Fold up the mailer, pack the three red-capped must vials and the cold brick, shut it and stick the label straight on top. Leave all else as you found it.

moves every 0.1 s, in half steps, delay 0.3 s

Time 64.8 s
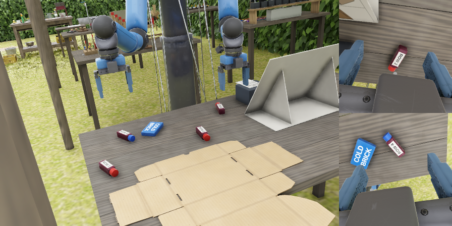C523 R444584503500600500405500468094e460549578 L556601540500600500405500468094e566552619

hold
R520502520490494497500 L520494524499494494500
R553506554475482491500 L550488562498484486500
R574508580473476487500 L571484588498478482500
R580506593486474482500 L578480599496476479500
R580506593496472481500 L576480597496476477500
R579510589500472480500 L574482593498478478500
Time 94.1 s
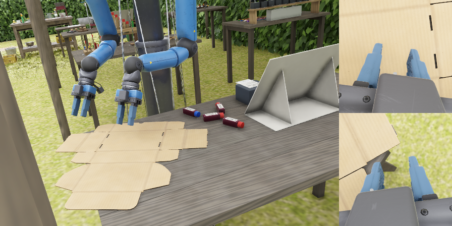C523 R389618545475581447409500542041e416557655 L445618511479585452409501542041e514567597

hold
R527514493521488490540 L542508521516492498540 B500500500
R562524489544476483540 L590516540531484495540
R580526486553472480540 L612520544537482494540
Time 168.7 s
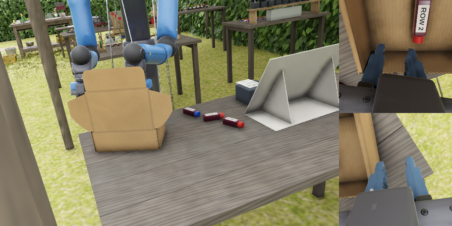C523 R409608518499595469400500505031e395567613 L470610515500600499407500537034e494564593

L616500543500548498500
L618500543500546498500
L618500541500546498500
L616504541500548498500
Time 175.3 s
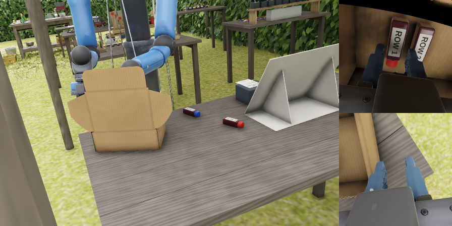C523 R409608518499595469400500505031e395567613 L460618508500600500401500510035e488560583

L612498522502466498500
L616500523500466500500
L614500524500466500500
L614498524500466500525
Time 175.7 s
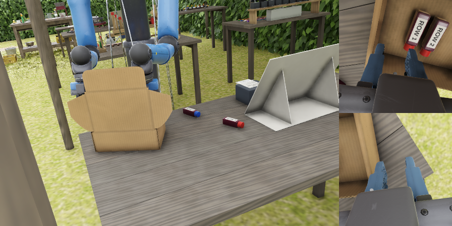C523 R409608518499595469400500505031e395567613 L476610511500600500400500493035e494563588

L612498522500466498500
L612500522500466498500
L614500522500466498500
L614500522500466498500
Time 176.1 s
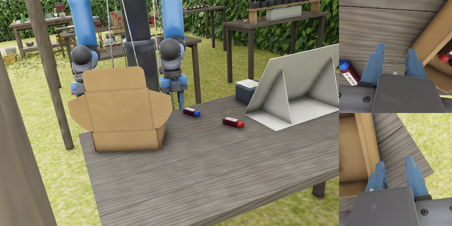C523 R409608518499595469400500505031e395567613 L502610516499600500405499468035e501565595

L612504522500466498500
L612508520500466498500
L612514520500466500500
L605516519500470500500
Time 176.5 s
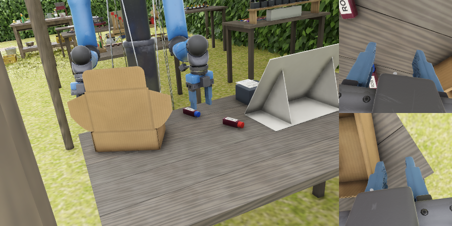C523 R409608518499595469400500505031e395567613 L526611521500600500417500445060e506565597

L565512513500482498500
hold
hold
L498498500
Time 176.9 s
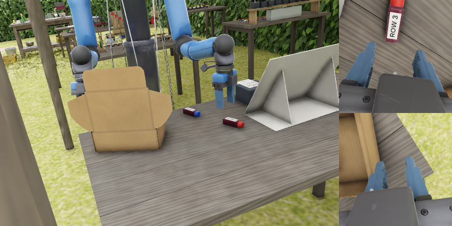C523 R409608518499595469400500505031e395567614 L547614525499600500430499429060e511565596

L500504498
L512534485
L519564474502498500500
L516572478
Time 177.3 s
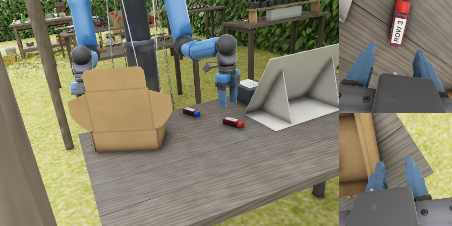C523 R409608518499595469400500505031e395567613 L547614525500600500430500428060e511565595

L509566487500500500464
L502552496
L500534500
L500516502
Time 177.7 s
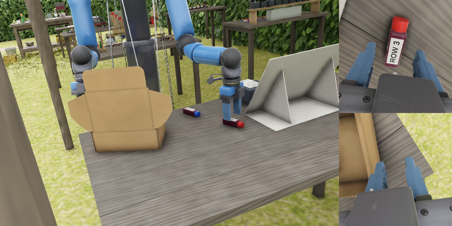C523 R409608518498595469400500505031e395567613 L550629520500600501431501428060e514563591

hold
hold
L500500500500500500497
hold
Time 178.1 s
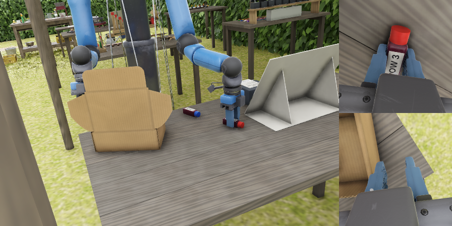C523 R409608518499595469400500505031e395567614 L550633520500600501431500428026e514563590

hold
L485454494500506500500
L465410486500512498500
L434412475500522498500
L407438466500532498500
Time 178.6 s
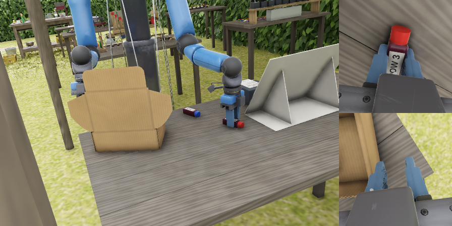C523 R409608518498595469400500505031e395567613 L549630520500600501429500429026e513563591

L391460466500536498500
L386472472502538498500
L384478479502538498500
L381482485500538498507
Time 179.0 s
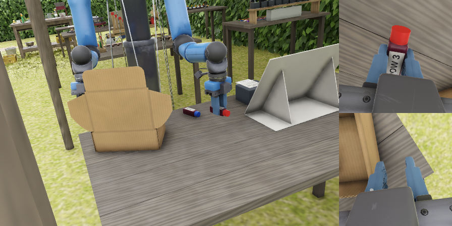C523 R409608518498595469400500505031e395567613 L531615513502600500416502446026e508563590

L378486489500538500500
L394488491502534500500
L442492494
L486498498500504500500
